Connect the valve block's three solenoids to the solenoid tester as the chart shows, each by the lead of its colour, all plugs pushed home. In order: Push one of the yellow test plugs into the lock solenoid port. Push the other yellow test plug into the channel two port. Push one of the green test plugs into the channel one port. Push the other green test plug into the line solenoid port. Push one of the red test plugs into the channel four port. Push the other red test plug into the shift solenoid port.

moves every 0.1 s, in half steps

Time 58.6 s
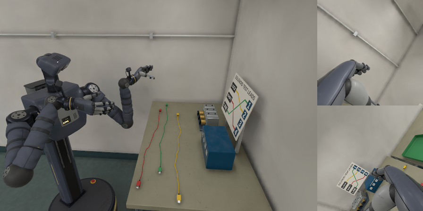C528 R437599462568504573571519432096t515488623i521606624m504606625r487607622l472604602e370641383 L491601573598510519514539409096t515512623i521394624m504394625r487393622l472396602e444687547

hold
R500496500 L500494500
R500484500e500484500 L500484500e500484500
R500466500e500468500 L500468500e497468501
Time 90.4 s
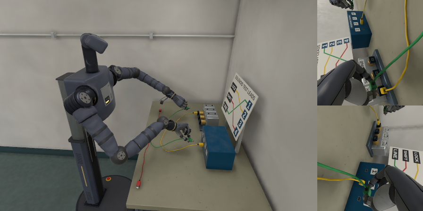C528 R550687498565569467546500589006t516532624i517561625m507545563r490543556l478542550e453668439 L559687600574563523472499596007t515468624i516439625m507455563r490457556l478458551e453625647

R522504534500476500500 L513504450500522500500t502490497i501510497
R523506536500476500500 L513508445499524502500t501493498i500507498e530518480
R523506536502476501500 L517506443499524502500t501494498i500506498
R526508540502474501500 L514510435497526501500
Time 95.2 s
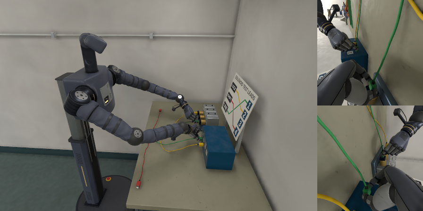C528 R571700517572569497499505600005t519533623i516561625m507545563r490543556l478542551e472650454 L575701572577564491517494598005t517467624i515439625m507455563r490457556l478458551e473645623

R521502491494492499500 L523502504505508499500
R523502488494492499500t499527489i505471487l501500500 L526500503505506499500
R526502487494494499500 L528500504505506499500
R528502488496494500500 L529502505505506499500t499472488
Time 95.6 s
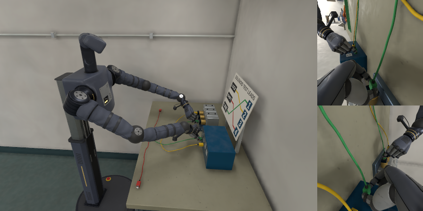C528 R571700517572569498493510599004t520534623i515562625m507545563r490543556l478542551e474648456 L576700572576564488523491597005t518467624i515438625m507455563r490457556l478458551e475645621

R530502487496496500500 L532502504505504499500t501472488
R532504488 L532502504
R529504489e511482509 L532504504
R526502487499502497500e510484503
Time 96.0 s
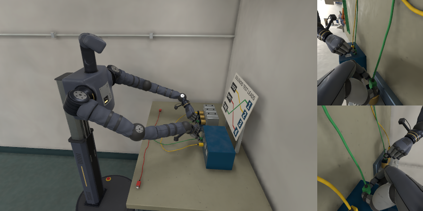C528 R572700516572570499491511599004t522535623i515562625m507545563r490543556l478542551e475646458 L577700572576564487525489596004t520464623i515437625m507455563r490457556l478458551e477644619

Re507490504
hold
hold
R519502490t497520492i504476490 L520504502t498481493i504524491
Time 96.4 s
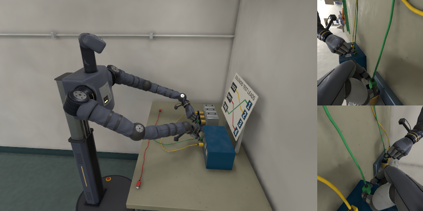C528 R572700516572569499491511599004t522535623i515562625m507545563r490543556l478542551e475646458 L577700572576564487525489596004t520464623i515437625m507455563r490457556l478458551e477644619

R513502494t499507498i501491498 L512504502t499493498i501509498
R507502495t500499500i500501500 L507504500t500501500i500499500
R501502498t500498500i500502500 L503504499t500502500i500498500
R499502502t499496500i500502499 L499504497t500503500i500497500
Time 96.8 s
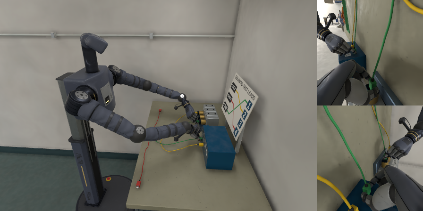C528 R573700516573569498492511599007t522533623i515566626m507545563r490543556l478542551e475646455 L577701572576564488524489596008t520467623i515434625m507455563r490457556l478458551e476644621

R495500501500502500500t499496500i500502499 L493500496500498500500t500504500i500497500
R481486496500510500500t497492501i500506500m500498503r500498503l501498502 L480486502500492500500t497509501i500495500m500501505r500502504l500502504
R464474491501518498500t495492501i500505500m500499506l501497503 L469474510498484499500t495510501i500497500m500502507r500501504l500501503e471472550
R446472478501526498500t495494501m499500507r500498507l500498506 L457470519498476499500t496506501m499501508r500500505l501502505
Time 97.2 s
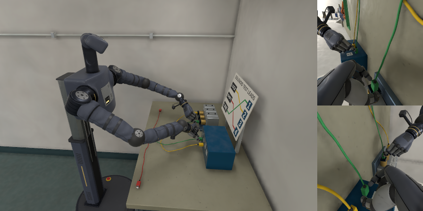C528 R567697515573568492501511599018t518525624i515571625m507544568r490541559l479539554e474647448 L573698574577563494516489598019t517477624i515430626m507457568r490459559l478460554e473641626

R436476468503530499500m499500506r500500504 L450472527498472499500m499500506r500501505l500500503
R439478462503530499500t498499500m500500502r500500503l500500503 L451478529498472499500t499500500m500500502r500500503l500500503
R445482464501530498500i500499500m500500502r500500502l501500502 L455484530498474499500m500500502r500500502l500500502
R447488463501528498500m500500502r500500502 L456488528496476500500m500499502r500500502
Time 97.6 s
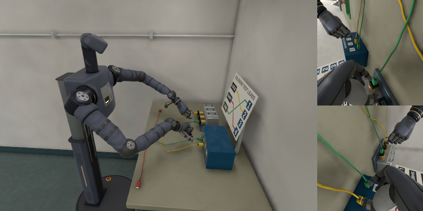C528 R554692506570568477523510597019t516523624i515571625m506544572r490541564l479539558e465654436 L562693580577563510496490599019t515477624i515429626m506457573r490459564l478460558e465631638

R447492460501528498500r500500502l500500502 L456490528496476500500l501500501e452494532
R446490458501528498500m500500502l500500501 L457492531497476501500l501500501e444516526
R441490455501528498500r500499501 L454492536498472499500r500501501
R431494447501532498500 L450490543498468499500l500501501
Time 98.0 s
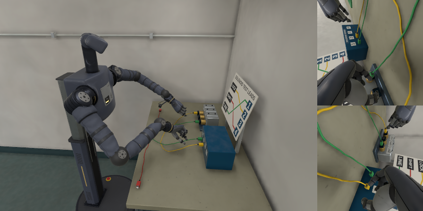C528 R542690496565567464542508590019t515523624i515571625m506543574r490540566l479539560e455661430 L552691588574563522477492597020t515477624i515429626m506456574r490460566l479460559e454632644

R425496438501536498500 L444492549498466499500
R424496436501538498500 L443494551498466499500
R424498436500540500500 L443496551498464499500e437504517
R422500435500540500500 L445498552498464499500e443500516
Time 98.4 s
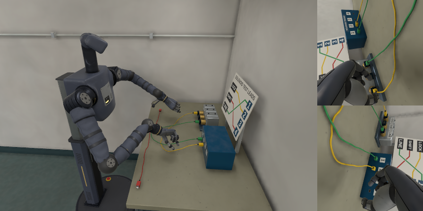C528 R525689482553567449566506575019t515523624i515571625m506543574r490540566l479539560e441668424 L540690599567563539454494588020t515477624i515429626m506456574r490460566l478461560e440633649

R424502436501538498500 L445502552498464499500e447492516
R425504434501538498500 L445502552498464499500
R425506434500538500500 L445502552498464499500
R425508434500538500500 L446504550498464499500
